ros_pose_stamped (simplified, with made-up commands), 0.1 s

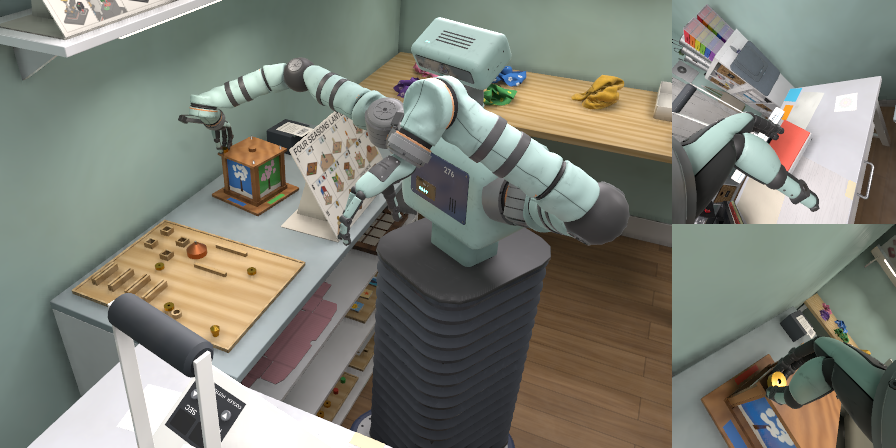R 280 -744 172, 0 0 -100, -82 -57 0, 16, tips 13 24 105, 20 52 105, 6 54 106. L 470 259 512, 0 0 -100, -100 0 0, 81, tips 13 10 103, 18 -89 104, 3 -90 105. Base. Camera 952 886 1036, -46 -69 -55, -83 55 0
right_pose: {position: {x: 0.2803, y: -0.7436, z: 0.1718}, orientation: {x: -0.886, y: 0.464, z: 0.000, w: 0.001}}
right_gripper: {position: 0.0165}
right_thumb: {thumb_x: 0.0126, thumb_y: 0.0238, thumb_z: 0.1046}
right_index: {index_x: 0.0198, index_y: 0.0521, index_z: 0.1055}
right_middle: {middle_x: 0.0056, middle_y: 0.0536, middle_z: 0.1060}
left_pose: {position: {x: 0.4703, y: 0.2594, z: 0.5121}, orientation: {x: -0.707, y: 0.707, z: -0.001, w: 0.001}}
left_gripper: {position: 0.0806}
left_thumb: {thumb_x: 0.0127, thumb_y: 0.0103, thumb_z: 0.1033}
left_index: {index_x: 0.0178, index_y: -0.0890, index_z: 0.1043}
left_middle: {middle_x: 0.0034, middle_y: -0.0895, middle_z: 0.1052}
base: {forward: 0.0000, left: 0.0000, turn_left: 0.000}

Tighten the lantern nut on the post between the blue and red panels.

right_pose: {position: {x: 0.2825, y: -0.7418, z: 0.1716}, orientation: {x: -0.842, y: 0.539, z: 0.001, w: 0.001}}
right_gripper: {position: 0.0027}
right_thumb: {thumb_x: 0.0126, thumb_y: 0.0248, thumb_z: 0.1046}
right_index: {index_x: 0.0198, index_y: 0.0511, index_z: 0.1055}
right_middle: {middle_x: 0.0056, middle_y: 0.0526, middle_z: 0.1060}
left_pose: {position: {x: 0.4707, y: 0.2593, z: 0.5119}, orientation: {x: -0.707, y: 0.707, z: -0.001, w: 0.000}}
base: {forward: -0.0001, left: 0.0000, turn_left: 0.000}
